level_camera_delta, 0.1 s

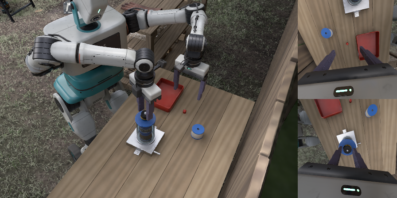R -13 828 675, 0 100 0, 59 0 -81, 44. L 168 874 829, 0 100 0, -85 -1 53, 102. Base. Camera 1819, 0 74 67, 100 0 0

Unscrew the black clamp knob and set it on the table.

R500500500500505500460 L500500500 B500500500
